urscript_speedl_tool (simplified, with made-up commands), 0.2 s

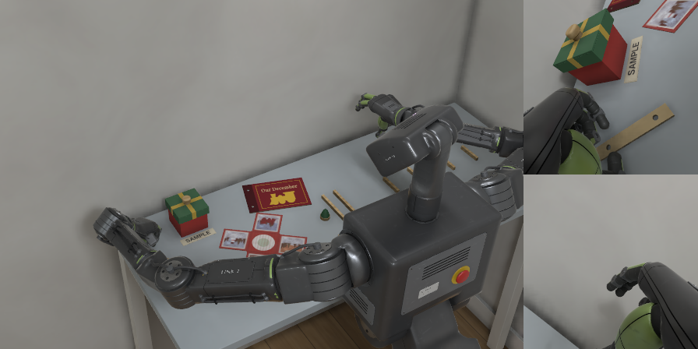R 300 1258 1734, -21 82 53, -51 -55 66, 78, tips 15 0 125, 24 93 126, 7 94 125, -10 40 66, -22 39 60. L -306 1442 1398, 1 100 3, -44 3 -90, 18, tips 17 -24 106, 17 -70 108, 6 -43 74, -10 -40 66, -21 -39 60. Base. Camera 2250, 0 64 77, 100 0 0

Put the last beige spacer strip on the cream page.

right: speedl(in_tool([0.000, 0.000, 0.000, 0.00, 0.00, 0.00]), a=5)
right: rq_move(45)
right: set_thumb([0.000, 0.000, 0.000])
right: set_index([0.000, 0.000, 0.000])
right: set_middle([0.000, 0.000, 0.000])
right: set_ring([0.000, 0.000, 0.000])
right: set_little([0.000, 0.000, 0.000])
left: speedl(in_tool([0.003, 0.001, 0.022, 0.00, 0.00, 0.00]), a=5)
left: rq_move(207)
left: set_thumb([0.000, 0.000, 0.000])
left: set_index([0.000, 0.000, 0.000])
left: set_middle([0.000, 0.000, 0.000])
left: set_ring([0.000, 0.000, 0.000])
left: set_little([0.000, 0.000, 0.000])
set_base([0.000, 0.000, 0.00])
